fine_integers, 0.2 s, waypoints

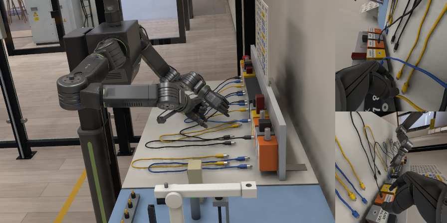R 419 -403 171, 64 2 -76, 0 100 3, 20, tips 13 17 105, 13 62 106, 5 37 62, -8 34 55, -18 32 50. L 494 -62 53, 59 25 -76, -43 90 -3, 10, tips 12 -23 105, 13 -56 105, 5 -37 62, -9 -34 56, -18 -33 50. Base. Camera 476 -1630 721, -13 92 -38, 99 10 -10
41874,-40289,17090,178,24416,387,1971,1268,1691,10459,1287,6163,10551,549,3682,6223,-808,3391,5540,-1830,3245,5027,49392,-6202,5287,-5479,23840,1575,1047,1212,-2315,10476,1261,-5572,10528,518,-3673,6247,-853,-3366,5568,-1794,-3261,5020,0,0,0

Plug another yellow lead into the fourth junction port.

41865,-40270,17103,124,24442,409,2005,1242,1632,10424,1292,6185,10569,548,3687,6237,-812,3391,5543,-1816,3240,5028,49645,-6203,3503,-5470,23843,1569,1076,1194,-2274,10488,1325,-5521,10474,507,-3733,6221,-877,-3370,5607,-1699,-3269,4969,39,72,0
